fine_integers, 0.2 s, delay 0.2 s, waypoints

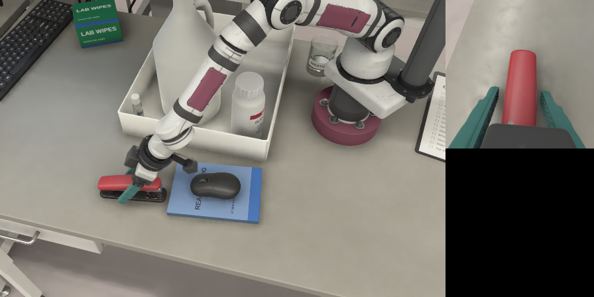R 556 -129 30, 39 -34 -86, -66 -75 0, 54. Camera 682 401 826, -36 -49 -79, -81 59 0
55642,-12887,2961,26720,-10040,7437,5446

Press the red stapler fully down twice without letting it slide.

54830,-12310,4961,26725,-10092,7439,5445
